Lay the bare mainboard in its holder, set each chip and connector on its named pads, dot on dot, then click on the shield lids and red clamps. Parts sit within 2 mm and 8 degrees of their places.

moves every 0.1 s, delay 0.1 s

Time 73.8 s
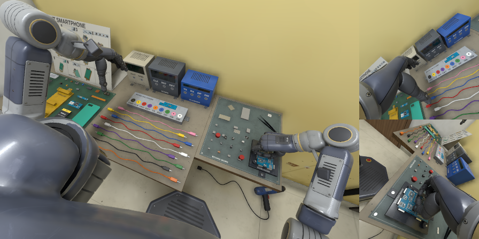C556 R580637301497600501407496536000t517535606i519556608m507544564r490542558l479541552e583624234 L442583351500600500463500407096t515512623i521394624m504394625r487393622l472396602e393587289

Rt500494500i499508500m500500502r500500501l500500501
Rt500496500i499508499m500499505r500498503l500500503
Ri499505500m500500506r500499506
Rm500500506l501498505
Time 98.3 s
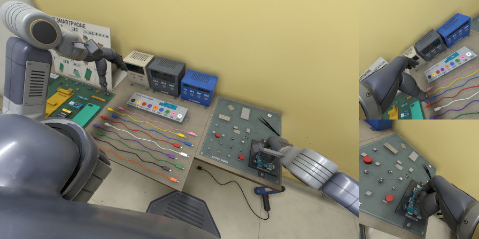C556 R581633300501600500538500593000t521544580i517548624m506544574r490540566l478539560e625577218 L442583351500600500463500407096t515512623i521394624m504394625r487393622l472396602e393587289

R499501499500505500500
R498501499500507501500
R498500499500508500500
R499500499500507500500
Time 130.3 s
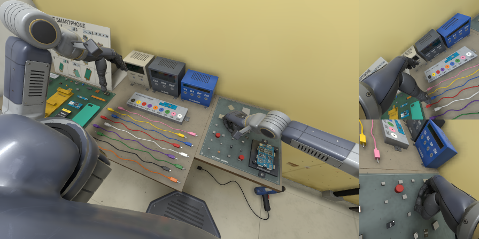C556 R555641332499600503458497591000t517535606i519555608m506544571r490540563l479539557e621566254 L442583351500600500463500407096t515512623i521394624m504394625r487393622l472396602e393587289

R516484479500489500500m500500497r500500497l500500498e511472480
R523489470500485500500
R528494465500483500500m500500497r500501497l500500498
R530499463500481500500e510522449
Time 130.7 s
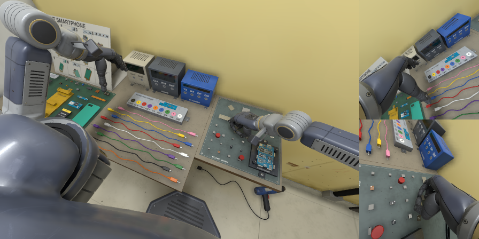C556 R564635323499600503443497582000t518535606i519555608m506544567r490540560l479539554e626558240 L442583350500600500463500407096t515512623i521394624m504394625r487393622l472396602e393587289

R531500460500479500500e506533444
R533499456500478501500m500501499r500501499l500501499
R532499458499478501500
R528500463499480500500
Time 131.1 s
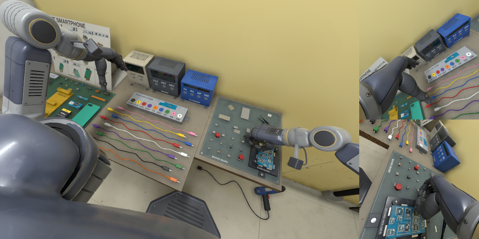C556 R577635305497600503421496561000t518535606i519555608m506544565r490541558l478540553e627569218 L442583351500600500463500407096t515512623i521394624m504394625r487393622l472396602e393587290

R521501472500485500500e497504481
R514503482499491500500
R508503490499495500500
R503502496
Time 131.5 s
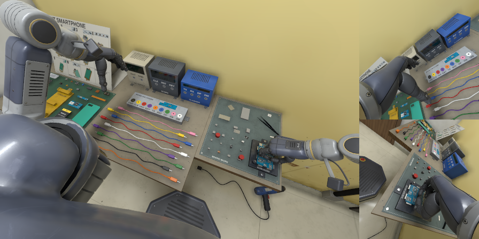C556 R586636295496600502411496545001t518535606i519555608m506545565r490542558l478541552e626571211 L442583351500600500463500407096t515512623i521394624m504394625r487393622l472396602e393587290

hold
R500500500499500499500
hold
R500500499
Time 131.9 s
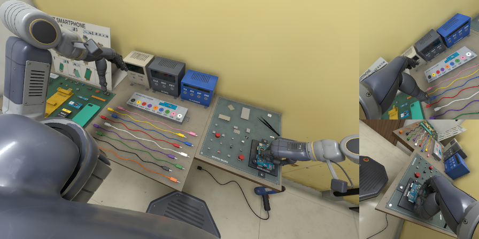C556 R586636295497600501410497544001t518535606i519555608m506545565r490542558l478541552e626570212 L442583351500600500463500407096t515512623i521394624m504394625r487393622l472396602e393587290

hold
R499500499501499500500
R499501499501497500500
R500502499500497500500
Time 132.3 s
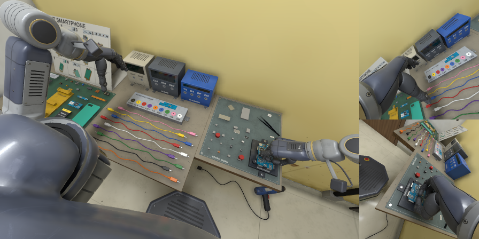C556 R586636294497600502409496542001t518535606i519555608m506545565r490542558l478541552e626571212 L442583351500600500463500407096t515512623i521394624m504394625r487393622l472396602e393587290

hold
R500501499
hold
hold
